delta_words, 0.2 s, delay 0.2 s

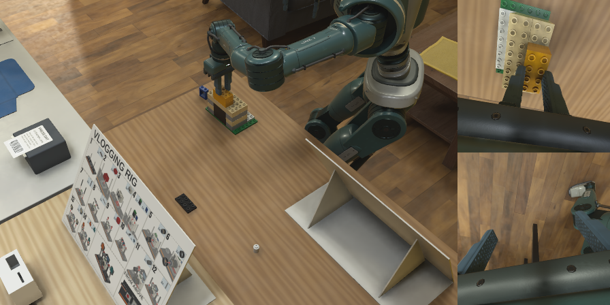R 273 1061 1733, 0 100 1, 89 0 -45, 110. L -22 1011 1206, -1 100 0, -78 0 -63, 25. Base. Camera 1144, 0 73 68, 100 0 0

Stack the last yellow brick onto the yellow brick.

R left 1 down 1 tipaway 0 L right 1 down 18 near 1 tipaway 0 close 10 B500500500
